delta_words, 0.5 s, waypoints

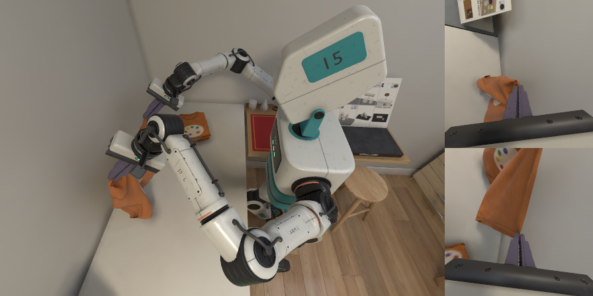R -299 557 638, -69 72 -1, -72 -69 0, 3. L -296 491 309, -70 71 0, -71 -70 -6, 2. Base. Camera 1675, 1 77 64, 100 -1 0

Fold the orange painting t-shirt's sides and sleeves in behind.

R right 47 down 48 tipright 8 close 3 L right 47 down 46 tipright 9 close 2 B500500500
